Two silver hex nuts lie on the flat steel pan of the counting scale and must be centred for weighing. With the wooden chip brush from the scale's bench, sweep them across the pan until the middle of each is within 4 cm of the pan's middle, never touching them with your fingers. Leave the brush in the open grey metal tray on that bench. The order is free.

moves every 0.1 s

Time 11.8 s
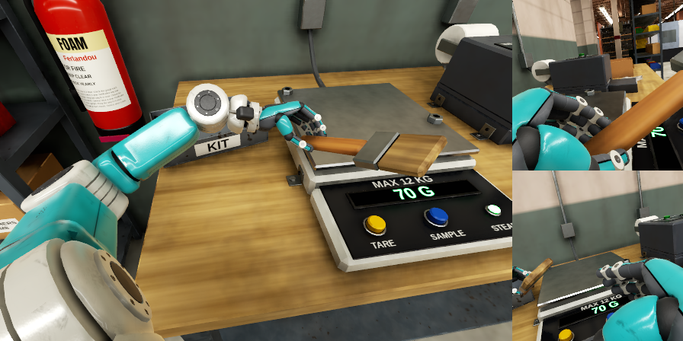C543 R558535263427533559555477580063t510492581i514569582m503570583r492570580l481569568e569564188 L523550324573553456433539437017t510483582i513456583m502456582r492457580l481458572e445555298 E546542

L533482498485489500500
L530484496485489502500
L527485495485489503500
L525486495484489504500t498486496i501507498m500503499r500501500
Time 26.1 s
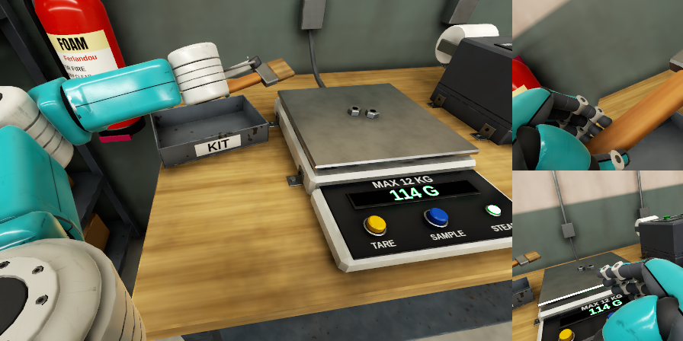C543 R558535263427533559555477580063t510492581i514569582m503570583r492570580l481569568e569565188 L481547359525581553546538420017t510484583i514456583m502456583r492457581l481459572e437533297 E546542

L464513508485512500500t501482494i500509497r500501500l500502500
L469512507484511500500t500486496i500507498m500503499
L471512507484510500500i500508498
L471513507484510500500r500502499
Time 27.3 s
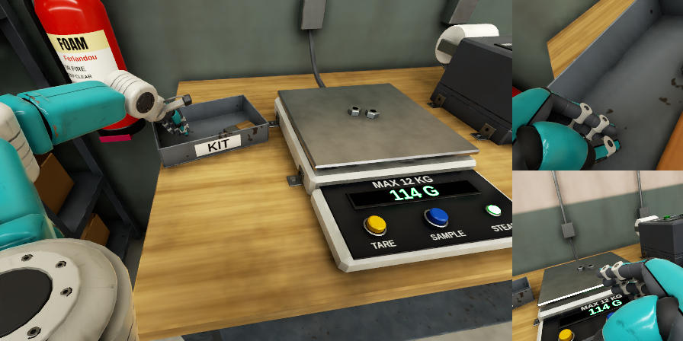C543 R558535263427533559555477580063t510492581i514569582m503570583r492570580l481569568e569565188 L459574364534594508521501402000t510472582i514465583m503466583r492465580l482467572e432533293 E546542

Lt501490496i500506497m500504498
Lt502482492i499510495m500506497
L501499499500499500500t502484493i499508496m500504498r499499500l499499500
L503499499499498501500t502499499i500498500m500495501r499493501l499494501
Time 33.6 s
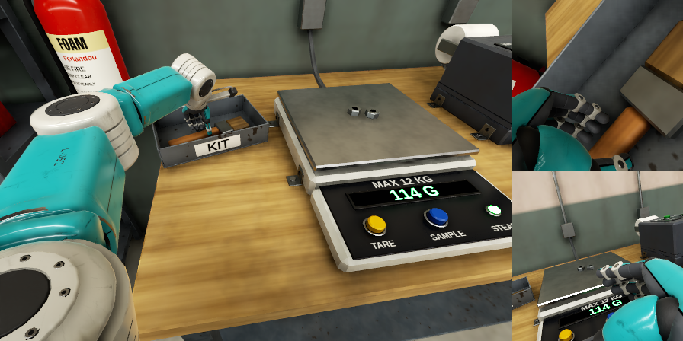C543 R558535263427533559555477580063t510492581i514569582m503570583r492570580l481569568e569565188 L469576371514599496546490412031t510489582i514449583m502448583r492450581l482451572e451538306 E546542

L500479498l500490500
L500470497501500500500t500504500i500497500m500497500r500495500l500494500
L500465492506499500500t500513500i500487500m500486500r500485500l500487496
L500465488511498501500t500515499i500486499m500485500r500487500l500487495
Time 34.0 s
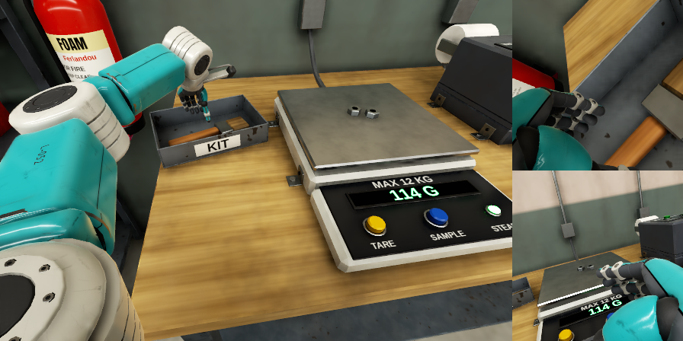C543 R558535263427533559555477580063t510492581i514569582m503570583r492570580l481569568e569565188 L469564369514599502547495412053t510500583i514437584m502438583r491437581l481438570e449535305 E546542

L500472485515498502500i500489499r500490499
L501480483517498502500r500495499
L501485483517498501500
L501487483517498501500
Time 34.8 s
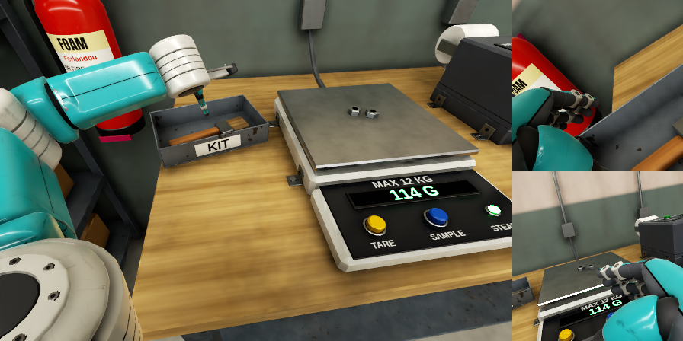C543 R558535264427533559555477580063t510492581i514569582m503570583r492570580l481569568e569565189 L470552359509591542551532420063t510508581i514430582m502430583r491429580l482431567e435532296 E546542

L500497496
hold
hold
L500499499
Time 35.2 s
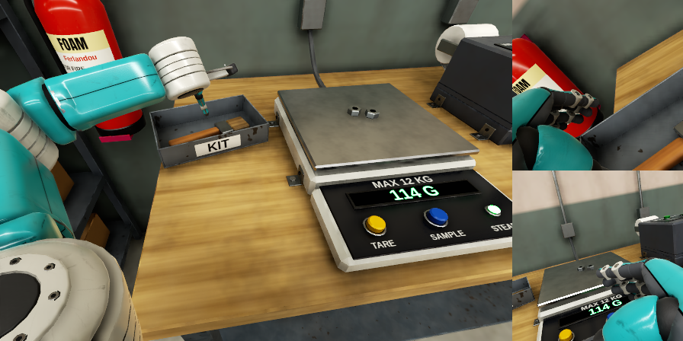C543 R558535263427533559555477580063t510492581i514569582m503570583r492570580l481569568e569565189 L470551359509590543552533421063t510508581i514430582m502430583r491429580l482431567e435532295 E546542

hold
hold
hold
hold
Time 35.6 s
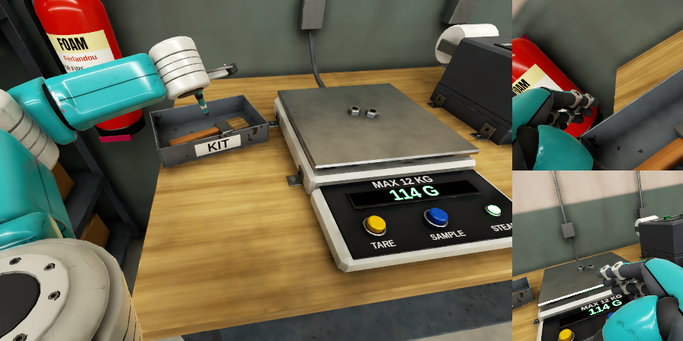C543 R558535263427533559555477580063t510492581i514569582m503570583r492570580l481569568e569565189 L470551359509590543552533421063t510508581i514430582m502430583r491429580l482431567e435532295 E546542

hold
hold
hold
hold
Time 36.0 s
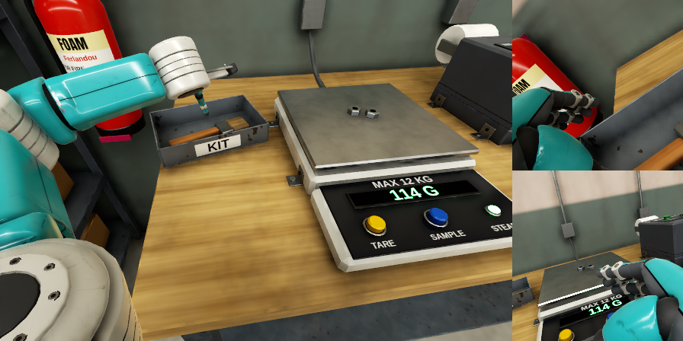C543 R558535263427533559555477580063t510492581i514569582m503570583r492570580l481569568e569565189 L470551359509590543552533421063t510508581i514430582m502430583r491429580l482431567e435532295 E546542

done
